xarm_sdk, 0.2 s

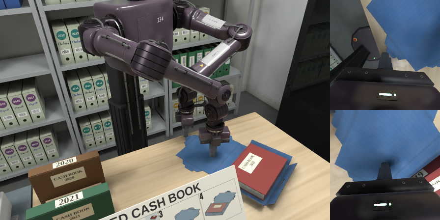R 457 -25 14, 1 0 -100, 70 71 0, 0. L 297 4 17, -1 0 -100, 73 -69 -1, 0. Base. Camera 821 -669 693, -58 61 -54, 74 68 -3
right.set_servo_cartesian([457.0, -24.7, 13.9, 179.8, 0.2, 135.2])
right.set_gripper_position(0)
left.set_servo_cartesian([297.1, 3.7, 16.6, -179.5, 0.2, 46.5])
left.set_gripper_position(0)
base.move(0.0, 0.0, 0.0)

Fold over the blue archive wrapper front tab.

right.set_servo_cartesian([456.1, -24.9, 10.2, 179.9, 0.1, 135.2])
left.set_servo_cartesian([302.6, 3.5, 21.7, -179.9, -0.1, 46.6])
base.move(0.1, 0.0, 0.0)
